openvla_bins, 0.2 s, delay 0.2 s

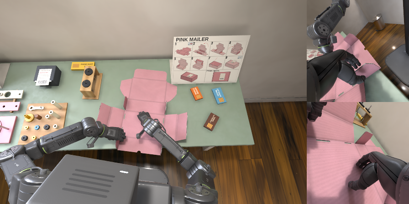R -62 118 1065, 0 38 92, -48 -81 33, 50, tips 13 8 104, 18 70 105, 3 71 105, -11 71 102, -23 73 92. L -193 200 976, 0 39 92, -100 -8 3, 30, tips 13 -18 105, 18 -60 105, 3 -60 105, -11 -61 102, -23 -63 92. Base. Camera 1042, 0 -39 -92

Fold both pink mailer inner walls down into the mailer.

128 128 128 128 128 128 158 128 128 128 128 128 128 128 128 128 128 128 128 128 128 128 128 128 128 128 128 128 58 128 126 128 128 129 128 128 130 128 128 130 128 128 130 128 128 128 128
